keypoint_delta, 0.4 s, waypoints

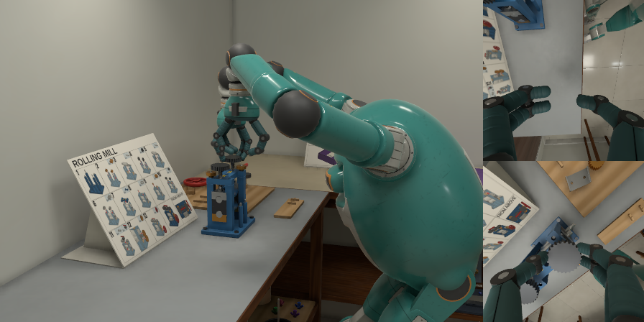R -32 361 1696, 0 100 2, 87 -1 50, 42, tips 0 -30 145, 12 27 146, -12 30 147. L 0 293 1387, 0 100 -1, 90 -1 -43, 34, tips 0 26 130, 12 -25 130, -12 -25 130. Base. Camera 1369, 0 22 98, 100 1 0

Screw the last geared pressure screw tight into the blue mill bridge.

R502501494507500544493501451t500498500i500501500m500501500 L500501498504499499496499502t500500500i500500500m500500500 B500500501
